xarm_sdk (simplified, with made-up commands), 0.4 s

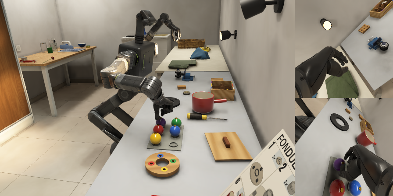R 418 -560 835, 0 0 -100, 12 99 0, 9, tips 18 29 106, 18 64 108, 7 43 74, -10 40 66, -22 39 60. L 174 519 1082, 0 0 -100, -100 0 0, 8, tips 15 -35 124, 24 -58 126, 6 -58 125, -10 -40 66, -21 -39 60. Base. Camera 766 -1478 1316, -39 85 -35, 92 39 -5
right.set_servo_cartesian([418.1, -559.5, 835.0, -179.9, 0.1, 173.3])
right.set_gripper_position(84)
right.move_thumb(17.6, 29.3, 106.3)
right.move_index(17.6, 64.4, 107.7)
right.move_middle(6.6, 43.1, 74.1)
right.move_ring(-10.1, 39.9, 65.7)
right.move_little(-21.5, 39.0, 59.7)
left.set_servo_cartesian([174.4, 519.1, 1081.8, -179.7, 0.0, -90.1])
left.set_gripper_position(70)
left.move_thumb(14.6, -35.1, 124.3)
left.move_index(23.8, -58.2, 125.8)
left.move_middle(6.3, -57.8, 125.4)
left.move_ring(-9.8, -40.4, 65.8)
left.move_little(-21.0, -39.1, 59.8)
base.move(0.0, 0.0, 0.0)

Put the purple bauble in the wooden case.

right.set_servo_cartesian([417.6, -559.4, 832.0, -179.9, 0.1, 173.2])
right.set_gripper_position(23)
right.move_thumb(17.6, 34.3, 106.3)
right.move_index(18.6, 59.4, 107.7)
right.move_middle(6.6, 43.1, 73.8)
right.move_ring(-10.1, 40.0, 65.3)
right.move_little(-20.8, 39.2, 59.1)
left.set_servo_cartesian([174.3, 519.1, 1081.8, -179.7, 0.0, -90.1])
left.set_gripper_position(68)
left.move_thumb(14.8, -34.9, 124.3)
left.move_index(23.8, -58.3, 125.8)
left.move_ring(-9.9, -40.4, 65.8)
left.move_little(-20.7, -39.2, 60.0)
